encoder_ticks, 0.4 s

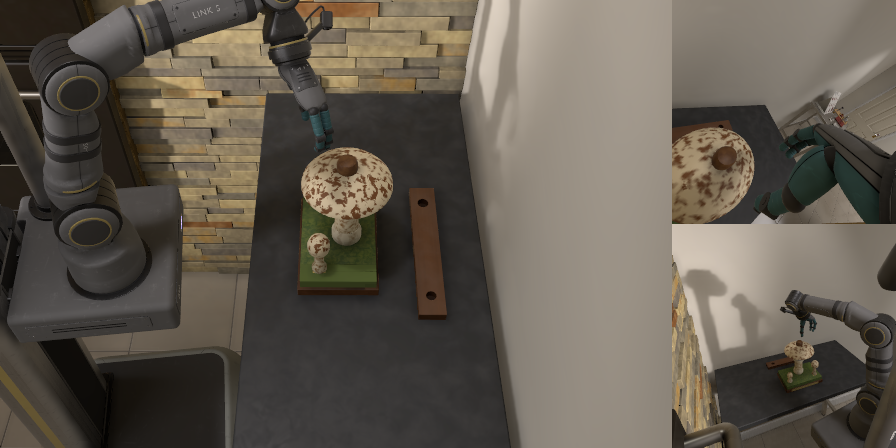R joints -14 3 8 88 -38 93 96, 436 40 331, 1 0 -100, 28 -96 1, 60, tips 13 3 104, 20 75 105, 5 75 105. Torso joints 531. Base. Camera 383 -779 1134, 7 61 -79, 99 -11 0
1883,2087,2143,3047,1620,3104,3141,60,13,3,104,20,75,105,5,75,105,531,0,0,2048

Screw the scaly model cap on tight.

done
